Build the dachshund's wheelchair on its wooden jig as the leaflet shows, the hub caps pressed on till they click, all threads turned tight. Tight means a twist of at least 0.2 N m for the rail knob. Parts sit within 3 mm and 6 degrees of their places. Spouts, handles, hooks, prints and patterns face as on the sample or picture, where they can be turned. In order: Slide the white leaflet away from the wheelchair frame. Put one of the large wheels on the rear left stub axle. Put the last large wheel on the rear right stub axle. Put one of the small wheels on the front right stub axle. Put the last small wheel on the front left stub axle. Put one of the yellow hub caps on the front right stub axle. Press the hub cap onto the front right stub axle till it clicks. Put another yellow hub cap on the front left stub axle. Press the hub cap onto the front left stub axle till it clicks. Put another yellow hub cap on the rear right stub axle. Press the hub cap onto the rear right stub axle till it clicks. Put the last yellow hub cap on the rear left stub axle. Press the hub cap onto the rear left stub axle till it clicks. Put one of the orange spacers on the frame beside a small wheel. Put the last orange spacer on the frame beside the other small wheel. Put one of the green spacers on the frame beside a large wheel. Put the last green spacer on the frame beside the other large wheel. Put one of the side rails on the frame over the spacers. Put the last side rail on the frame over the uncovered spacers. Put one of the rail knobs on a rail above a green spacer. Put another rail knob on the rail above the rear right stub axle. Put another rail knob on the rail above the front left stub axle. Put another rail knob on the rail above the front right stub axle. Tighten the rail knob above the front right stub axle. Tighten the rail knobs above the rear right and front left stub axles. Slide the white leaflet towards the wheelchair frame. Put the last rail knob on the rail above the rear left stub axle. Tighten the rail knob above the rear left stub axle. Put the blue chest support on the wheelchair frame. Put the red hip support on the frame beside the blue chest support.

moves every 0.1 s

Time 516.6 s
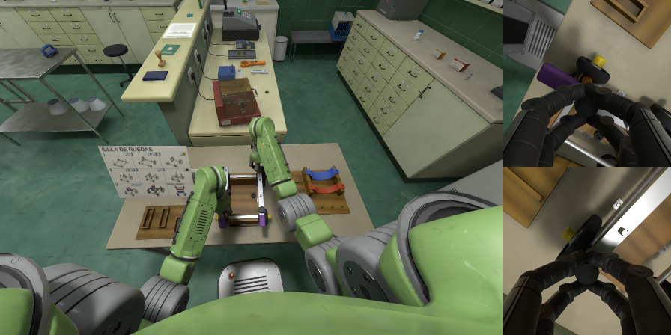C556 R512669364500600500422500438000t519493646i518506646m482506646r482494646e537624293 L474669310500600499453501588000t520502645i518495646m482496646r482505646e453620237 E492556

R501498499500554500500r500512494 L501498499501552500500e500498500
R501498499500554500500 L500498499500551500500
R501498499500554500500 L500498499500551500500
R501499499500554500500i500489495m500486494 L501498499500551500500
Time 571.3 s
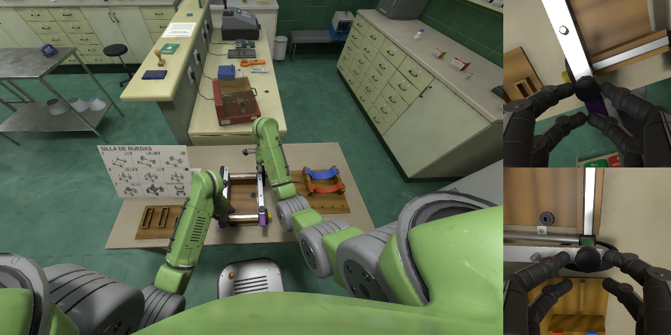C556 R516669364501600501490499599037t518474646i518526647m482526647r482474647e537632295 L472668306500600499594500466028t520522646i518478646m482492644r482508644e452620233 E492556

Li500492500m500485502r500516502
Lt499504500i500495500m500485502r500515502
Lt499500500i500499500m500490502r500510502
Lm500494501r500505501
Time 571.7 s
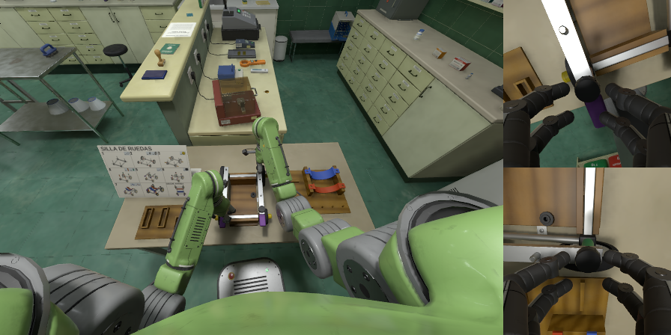C556 R516669364501600501490499599037t518474646i518526647m482526647r482474647e537632295 L472668306500600499594500466038t519527646i518473646m482476646r482524646e452620233 E492556

Lr500503500
Lr500502500
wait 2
R500489499 L500490499t500497500i500504500m500503500r500497500
R502479498 L499481500t500495500i500505500m500504500r500495500
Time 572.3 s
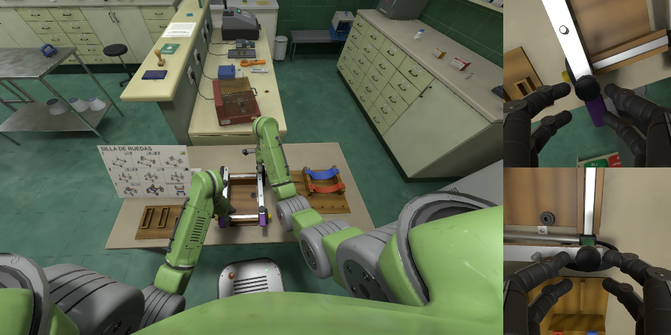C556 R516667364501600501490499599037t518474646i518526647m482526647r482474647e537631295 L472667306500600499594500466036t519526646i518474646m482475646r482526646e452619233 E492556

R508481495500501500500 L495482507501497501500m500504500
R516487490500503500500 L490486515502493503500t500497499i500504499m500504499r500496499
R527492484500504500500 L489489518502488505500t500490497i500516495m500516495r500485495
R534496480500505500500 L489491519503484506500t500498499i500504499m500504499r500496499
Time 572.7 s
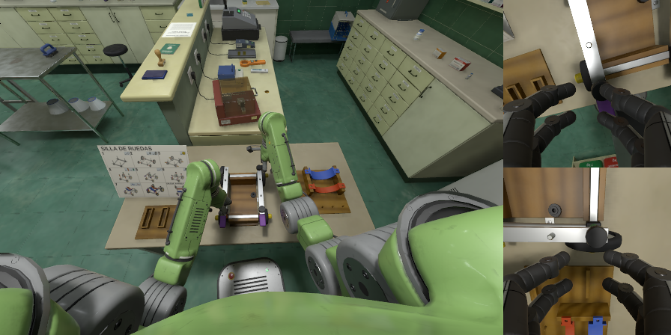C556 R523661360501600501493499600037t518474646i518526647m482526647r482474647e541627291 L468660312496600501597504476022t519519645i518482645m482482645r482518645e453616238 E492556

R529497483500504500500 L490493519504483506500t500491497i500512496m500512496r500488496
R519496489500503500500 L490494519505483507500t500505502i500492503m500492503r500508503
R509498494 L489495519505483507500
Re500492498 L490497520504483507500r500509503
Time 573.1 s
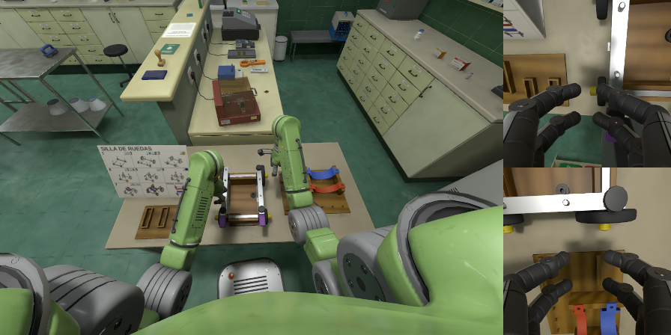C556 R532660356500600501498499600037t518474646i518526647m482526647r482474647e544626285 L463658321486599505599514502020t519519646i518483646m482483646r482517646e455617245 E492556

Re500494500 L490498521504484506500
L491499521505484506500e505504521
L492501520505483507500e506505521
L493503519504483507500e506504522
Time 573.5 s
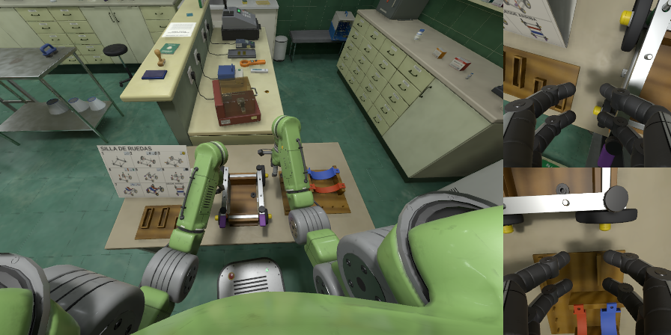C556 R532660355501600501498499600037t518474646i518526647m482526647r482474647e545625284 L459658330475597505593523529026t519521646i518479647m482479647r482520646e457617254 E492556

L493503520504483506500
L492504521504483506500
R500499499 L491505521505483507500
L492505520505484507500
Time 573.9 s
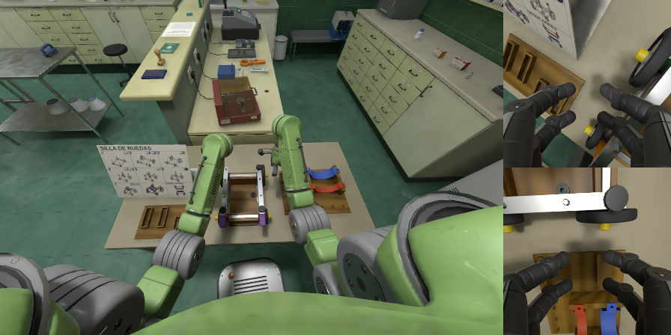C556 R532659355501600501498499600037t518474646i518526647m482526647r482474647e545624284 L454659340464593502579529553026t519521646i518479647m482479647r482521646e460617265 E492556

L492505520504484506500
L490505520504483506500
L489505519505483506500
L488505518505484506500
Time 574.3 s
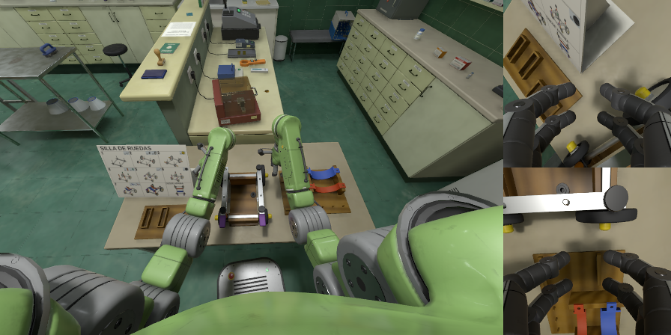C556 R532659355501600501498499600037t518474646i518526647m482526647r482474647e545624284 L450662349455589497560533573026t519521646i518479647m482479647r482521646e462617276 E492556

L487505518505484506500
L486505517504483506500
L484505515504483506500
L483505514504484507500
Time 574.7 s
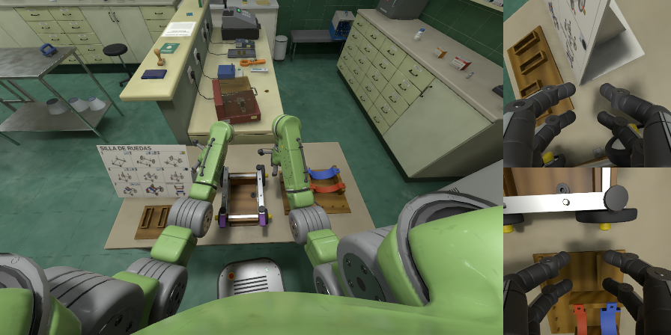C556 R532659355501600501498499600037t518474646i518526647m482526647r482474647e545624283 L444664356449585489536533587026t519521646i518479647m482479647r482521646e462615287 E492556

L481506511504485506500
L479507508504486505500
L480507504503491503500
L483505501502496502500
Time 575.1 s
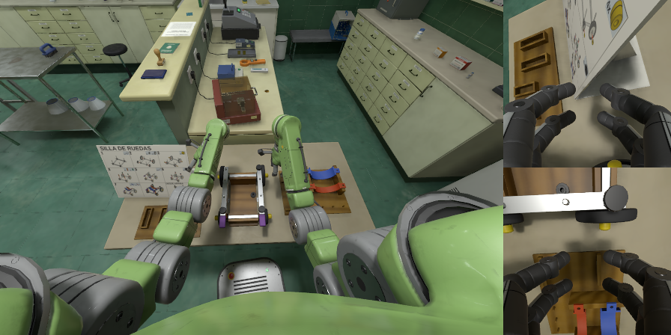C556 R532659355501600501498499600037t518474646i518526647m482526647r482474647e545624283 L435667360445582482515531594026t519521646i518479647m482479647r482521646e460614294 E492556

L490503499
hold
hold
hold
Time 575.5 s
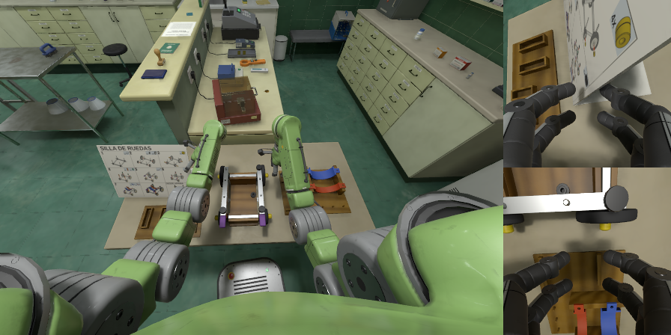C556 R532659355501600501498499600037t518474646i518526647m482526647r482474647e545624283 L432668360444581482513530594026t519521646i518479647m482479647r482521646e459614295 E492556

L493502498
L485506497500500499500
L482507496
L483506496
